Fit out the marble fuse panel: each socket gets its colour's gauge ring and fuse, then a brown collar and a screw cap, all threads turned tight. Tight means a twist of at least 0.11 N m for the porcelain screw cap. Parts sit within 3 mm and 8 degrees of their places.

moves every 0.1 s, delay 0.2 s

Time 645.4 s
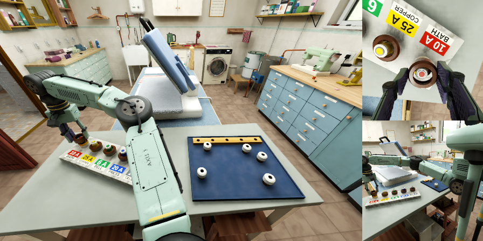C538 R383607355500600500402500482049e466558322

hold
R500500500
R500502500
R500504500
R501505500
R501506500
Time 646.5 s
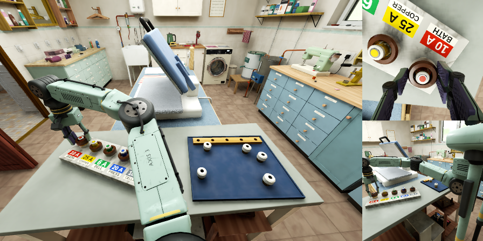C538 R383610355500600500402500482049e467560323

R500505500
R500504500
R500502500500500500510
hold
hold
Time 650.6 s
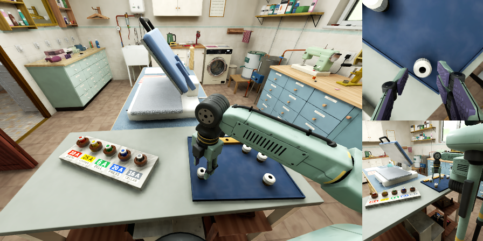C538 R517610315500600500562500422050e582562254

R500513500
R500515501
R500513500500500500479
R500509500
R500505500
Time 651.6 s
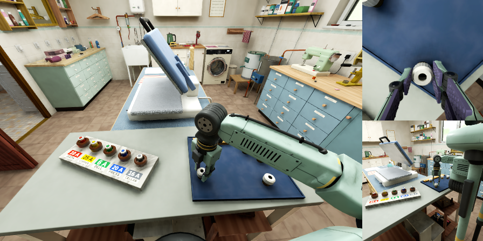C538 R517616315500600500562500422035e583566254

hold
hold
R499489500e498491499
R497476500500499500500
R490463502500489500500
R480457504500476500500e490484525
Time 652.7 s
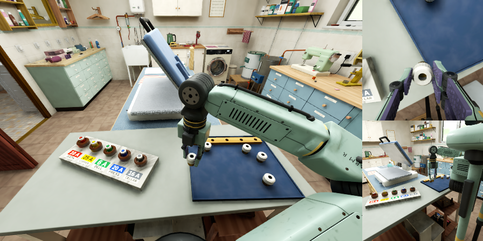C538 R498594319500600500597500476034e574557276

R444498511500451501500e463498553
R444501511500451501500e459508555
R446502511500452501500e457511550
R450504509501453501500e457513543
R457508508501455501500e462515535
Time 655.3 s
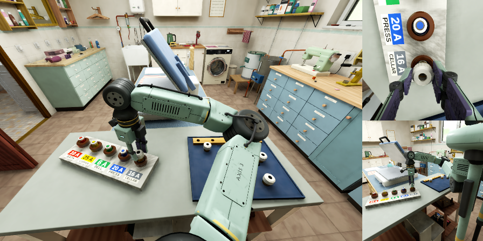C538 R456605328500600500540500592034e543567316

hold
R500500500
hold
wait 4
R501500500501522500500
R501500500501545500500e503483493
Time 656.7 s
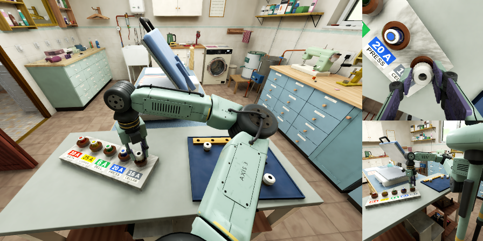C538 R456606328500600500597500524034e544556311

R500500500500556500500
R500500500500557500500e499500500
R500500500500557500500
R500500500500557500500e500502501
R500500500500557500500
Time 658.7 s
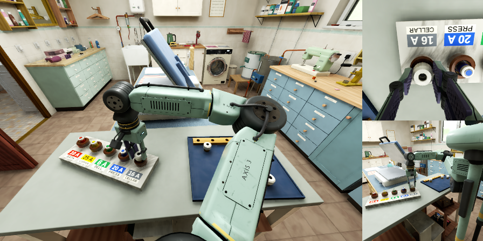C538 R456606328500600500416500555034e544553310

R501500500501553500510
R501500500501534500509
R500500500501513500500
hold
hold
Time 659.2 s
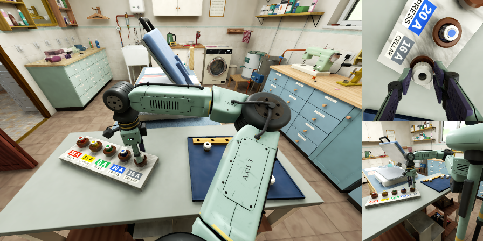C538 R456606328501600500482500598044e544549308

hold
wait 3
R499500499
hold
hold
hold
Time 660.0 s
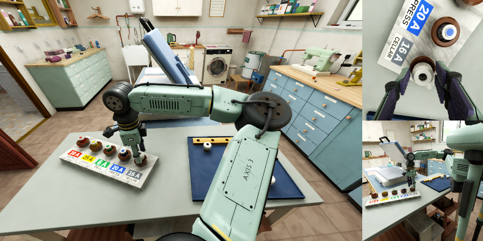C538 R456606328501600501482499598044e544549308

R500500500500477500500
R500500500500454500500
R500501500499444500500
R501501500499443500500e499524510
R500500500500442500500
R500500500501443499500e498508504
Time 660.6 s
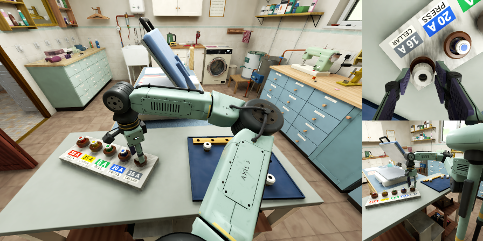C538 R456606328500600500421500562043e544560313

R500500500500443499500e497502502
R500500500500443499500e500497499
R500500500500443500500e500500500
R500500500500442500500e500497499
R500500500500442500500e500500500
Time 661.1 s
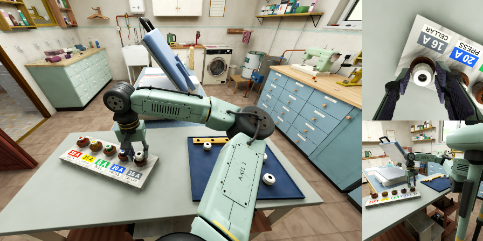C538 R456606328500600500404500474043e544562314

R500500501500442500500e499503501
R500500500500443500500e500500500
R500500500500442500500e499500500
R500500500500443499500e500496499
R500500500500444499500e498500501
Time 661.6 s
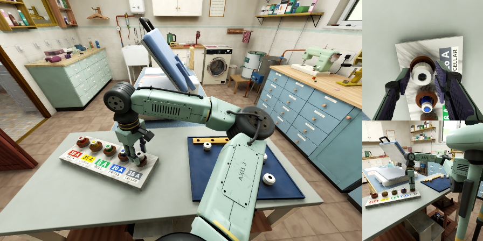C538 R456607328500600500475500403043e544562314

R500500500500443500500e500498499
R500500500500442500500e500504501
R500500500500442500500e500500500
R500500500500446500486e499502501
R500500500500461500500
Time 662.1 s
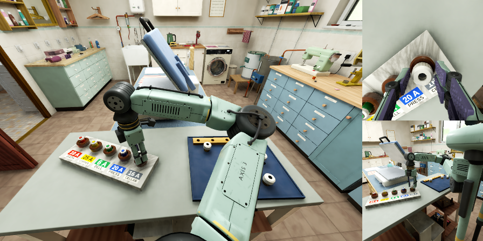C538 R456606328500600500570500428043e544562314

R500500500500478500500
R500500500500491500500
hold
hold
R500500500500522500494e501489496
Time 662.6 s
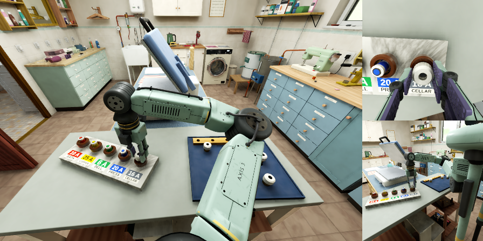C538 R456606328500600501596500470034e543565315

R500500500500544500500
R500500500500554500500e502477491
R500500500500554500500
R501500500500555500500e501477490
R501500500500555500500e501487494
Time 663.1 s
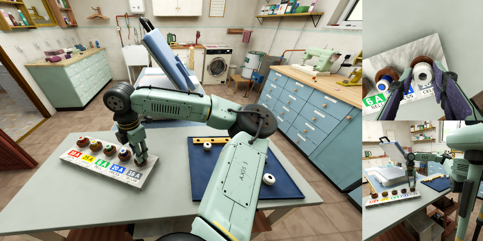C538 R456606328500600500563500422034e544556311

R500500499500555500500
R500500499500554500500e501498499
R500500499500554500500e501501500
R500500499500554500500e501505502
R500500499500554501500e501501500
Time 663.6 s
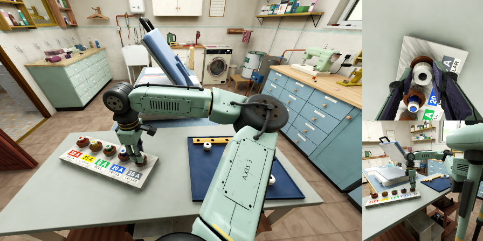C538 R456607328500600500470500405034e544552310

R500500499500554500500e501501500
R500500499500554500500e501499499
R500500499500553500500e501501500
R500500499501555500500e500500500
R499500499501554500500e500506503
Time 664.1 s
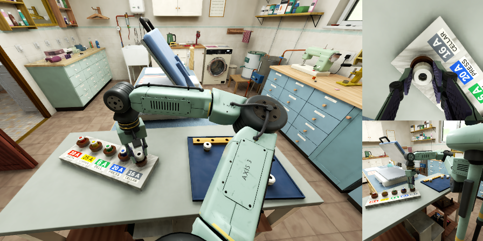C538 R456607328500600500402500482034e544552310

R499500499500553500500
R499500499500554501500e500500500
R499500499500555501500e501499499
R499500499500554501500
R499500499500555501500e500496498
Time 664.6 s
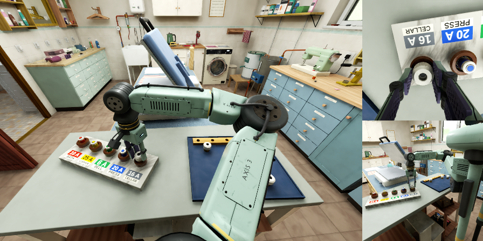C538 R456607328501600500429500571034e544553310

R499500500500550501510
R499500500500532501509
R500500500501513500500
hold
R500500500500500500500
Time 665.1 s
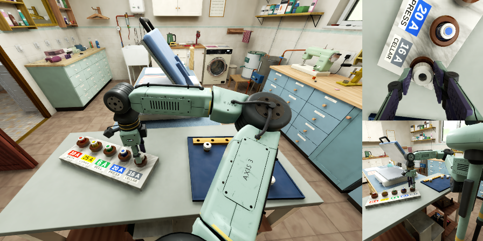C538 R456607328500600500490500599043e544549308

hold
hold
R500500500500479500500
R500500500500457500500
R500501500500447500500
R500500500500447500500
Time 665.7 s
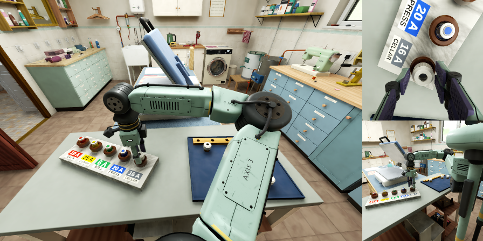C538 R456607328500600500471500596043e544554310

R500500500500447499500
R500500500500447499500e497514506
R500501501500447500500e499501500
R500500500500447500500e500503501
R500500500500446500500e500497499
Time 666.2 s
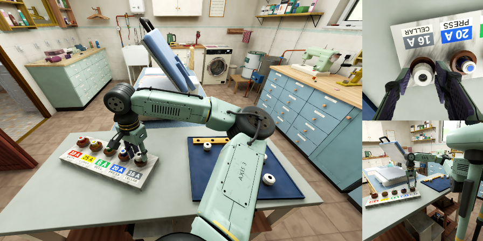C538 R456607328500600500405500532043e544562314

R499500500500447500500e499501501
R500500500500447499500e499498500
R500500500500447499500e499498500
R500500500500447500500e500501500
R500500500500446500500e501499499
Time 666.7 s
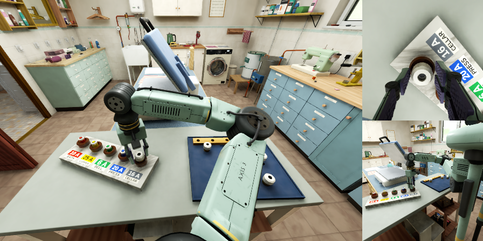C538 R456607328500600500420501440043e544562314

R500500500500446500500e500503501
R500500500500446500500e500497499
R500500500500447500500e499502501
R500500500500448499500e500499500
R500500500500446500500e500500500
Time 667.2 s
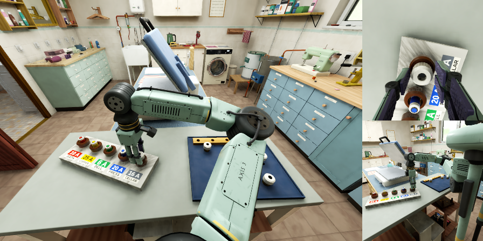C538 R456607328500600500503500400043e544562314

R500500500500447500500e500503501
R500500500500447500500e499499500
R500500500500450500486e499502501
R500499500500463500500
R500500500500479500500e500500500
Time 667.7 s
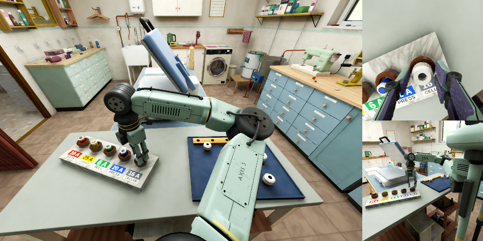C538 R456607328500600500588500452043e544563314

R500501500500491500500
hold
hold
R500500500500501500494
hold
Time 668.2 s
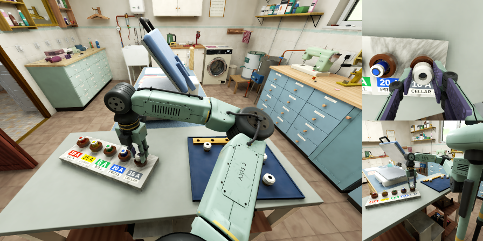C538 R456607328500600500596500471034e544563314

hold
R500500500500522500500e501487495
R500501500500543500500
R500501500500553500500e503477490
R501501500500554500500
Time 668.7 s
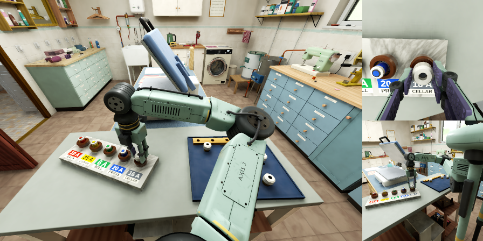C538 R456607328500600500582500443034e544559313

R501501500500554500500e501487494
R501501500500554500500e500494497
R500501499500554500500e500500500
R500501499500555500500e500501500
R500501499500554500500e501503501
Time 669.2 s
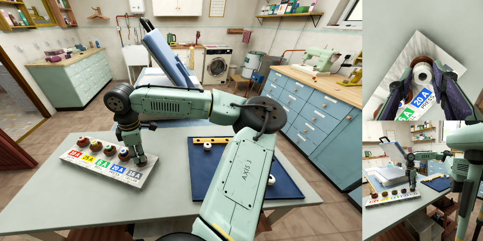C538 R456607328500600500499500400034e544553310

R500501499500554500500e501500500
R500501499500553500500e501502501
R500501499500553500500e501501500
R500501499500554500500e501502500
R500501499501555500500e501500500
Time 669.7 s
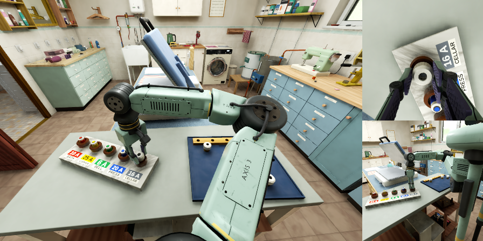C538 R456607328500600500422500437034e544553310

R500501499501553500500e501502501
R500501499500553500500e500500500
R499501499500554500500e500502501
R499501499500553500500e500500500
R499501499500555501500e500502501
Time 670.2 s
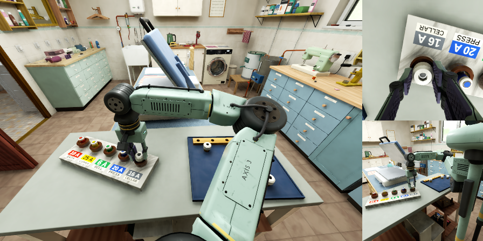C538 R456607328501600501408500539034e544553310

R499501499500555501500e501501500
R499501499500555501500
R499501500500551501510
R499500500500532501509
hold
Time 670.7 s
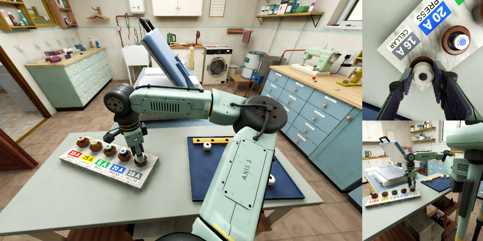C538 R456608328501600500480500598035e544550309

R500500500
hold
hold
R500500500500479500500
R500500500500458499500e500516508
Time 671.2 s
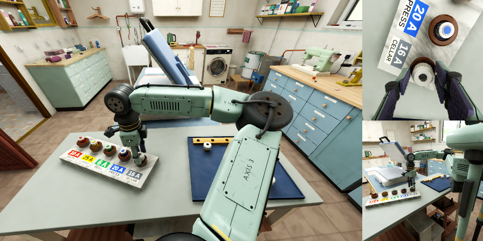C538 R456608328500600500490500600043e544549308

R500500500500447499500
R500500500500446500500
R500500500500447500500e499522509
R500501500500446500500
R500500500500447499500e498514506
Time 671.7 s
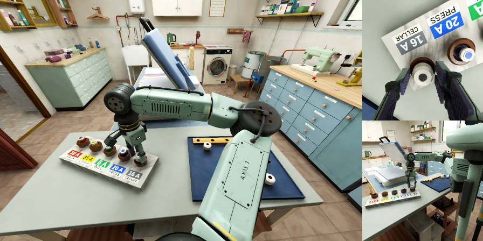C538 R456607328500600500418500557043e544560313

R500500500500447500500e498501501
R500500500500447500500e498501501
R500500500500448500500e500497499
R500501500500448500500e500500500
R500500500500447500500e500497499
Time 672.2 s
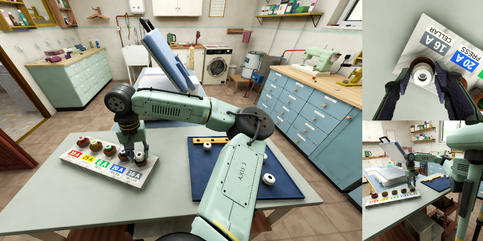C538 R456607328500600500406500466043e544563314

R500500500500447500500e500500500
R500500500500447500500e499502501
R500500500500447500500e500500500
R500500500500447500500e499502501
R500500500501447500500e501496498
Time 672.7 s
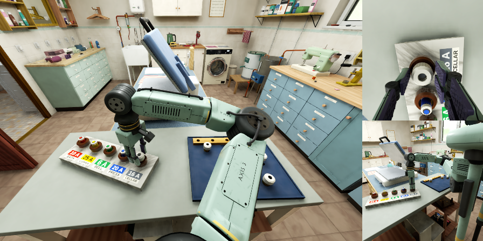C538 R456608328500600500484500401043e544563314

R500500500500447500500e499500500
R500500500500447499500e499498500
R500500500500448500500e500500500
R500500500500447500500e500502501
R500500500500450500486e501498499
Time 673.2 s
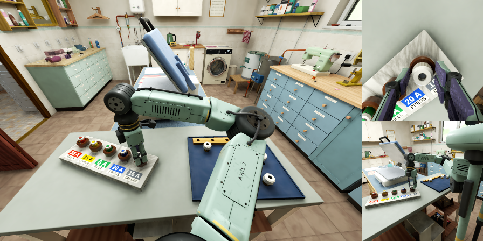C538 R456607328500600500564500423043e544562314

R500500500500464500500
R500500500500480500500
R500500500500491500500
Re500497499
hold
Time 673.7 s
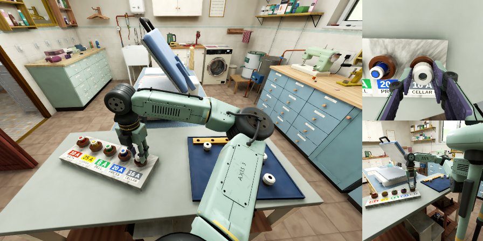C538 R456607328500600500595500470035e544564314

R500500500500501500494
hold
hold
R500500500500519500500
R500500500500538500500e502485494
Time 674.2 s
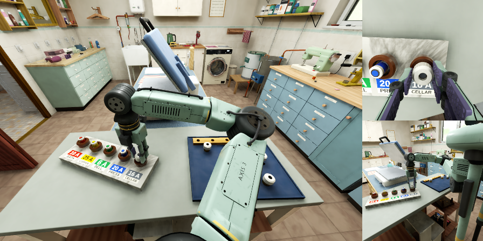C538 R456607328500600500594500467034e544563314

R500500500500546500500
R500500500500548500500e502479491
R500500500500547500500
R500500500500548500500e500489495
R501500499500548500500e500497498
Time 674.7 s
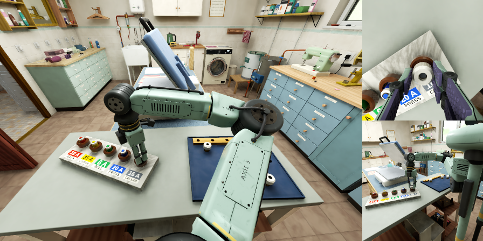C538 R456608328500600500546500411034e544554310

R500500499500548500500e500504502
R500500499500548500500e500503502
R500500499500547500500
R500500499500545500500e501501500
R500500499500542500500
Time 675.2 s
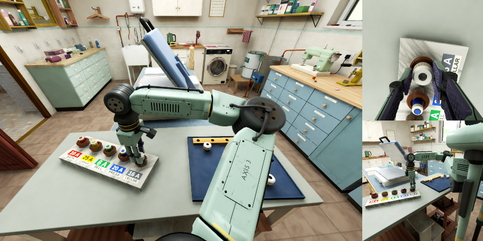C538 R456608328500600500462500408034e544553310

R500500499500540500500e500500500
R500500499500541500500e501503501
R500500499500541500500
R500500499500539500500e500498499
R500500500500500500500e500500500
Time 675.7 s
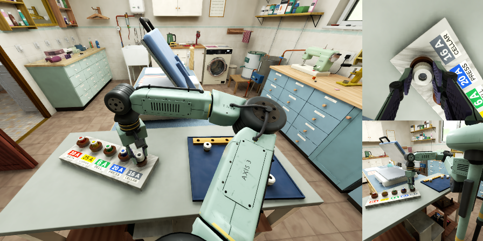C538 R456608328500600500407500464035e544553310

hold
hold
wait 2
R499500501500501500500
R499500501500510501500
R499500501500520501500e501502500
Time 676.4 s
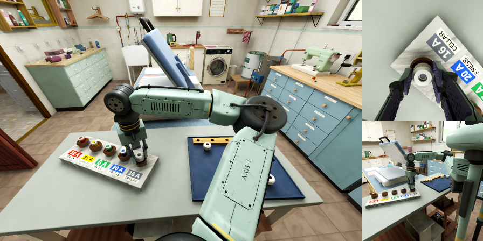C538 R456608328501600500409501458034e544553310

R499500501500523501500e501508503
R499500501500520501500
R499500501501513501500
hold
hold
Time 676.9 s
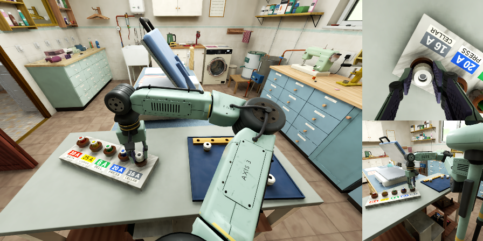C538 R456608328500600499401500487035e544554310

R499500502500502500512
hold
hold
hold
hold
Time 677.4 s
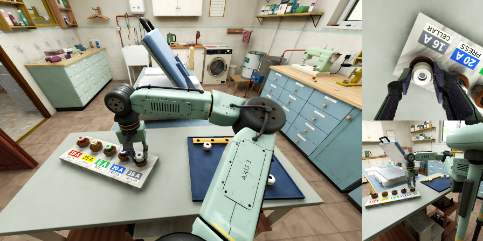C538 R456608329500600500401500489047e544554310

hold
R500488499
R500475499
R501460500
R504453502500498500504
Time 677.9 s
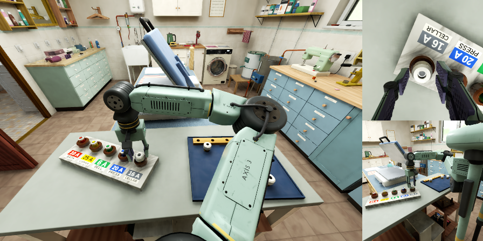C538 R456601328500600500401500490047e544552310

R522466507500490500500
R542484513500480500500e528514486
R554497517499469500500e536521481
R555500517500462499500e535513475
R554501517500459499500e532504470
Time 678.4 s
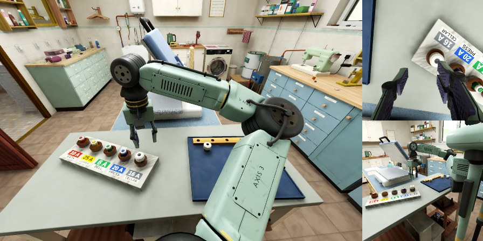C538 R473588333499600500409499458050e553553303

R556501517500458499500e530499467
R555502517500458500500e526498467
R555503517501457500500e522502471
R554506517501457499500e519503473
R553510517501458499500e516501474
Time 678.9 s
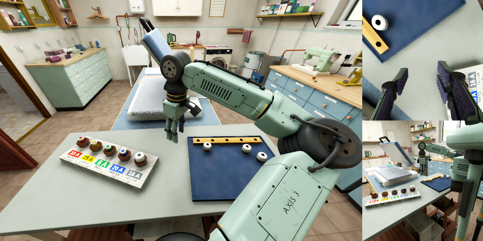C538 R502590342499600500464499407050e567555287

R550517516501458499500e514504477
R547524514500458499500e513509481
R536532511500458499500e512518489
R525536508501460500500e510514489
R513532505501470500500e506509493
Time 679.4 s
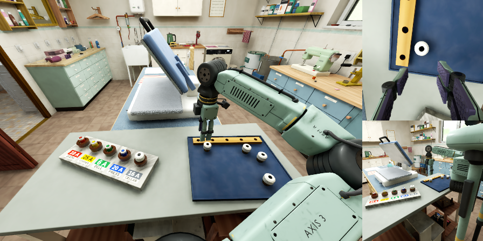C538 R526602348499600500538500407050e575560276

R506522502501482499500e503507497
R501512500500491499500
hold
R499500500
hold
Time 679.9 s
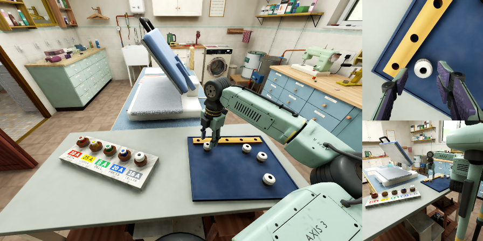C538 R528610349500600500559500419051e577564274

R499501500
R500506499
R500512499
R501514499
R500513500501500500479
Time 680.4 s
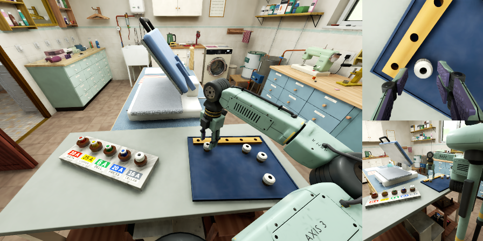C538 R528612349500600500558500419050e577565274

R500509500
R500505500500500500500
hold
hold
hold
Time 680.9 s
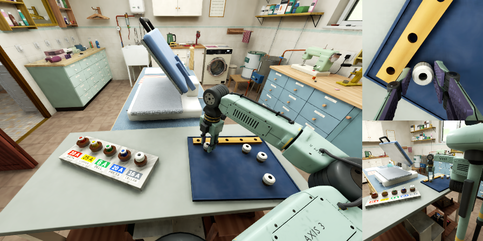C538 R528616349500600500558500419035e578567274

hold
R500500500500500500494
hold
hold
R499487500e498491500
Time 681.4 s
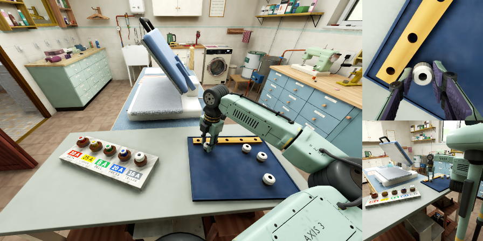C538 R528616349500600500558500419034e578567274

R496474499500498500500e496484501
R486462497500491500500e492480506
R474458496500482500500e489481512
R461461494500472500500e485485520
R452470492500466500500e483489525
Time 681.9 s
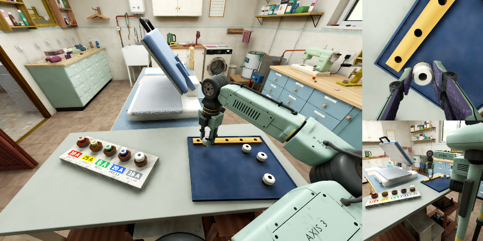C538 R522602348500600501568501427034e575560276

R446480490500462500500e481494529
R445487490499463500500e479497532
R444493490499463500500e476500534
R443495490500463500500e473501535
R441498490500462501500e470502535
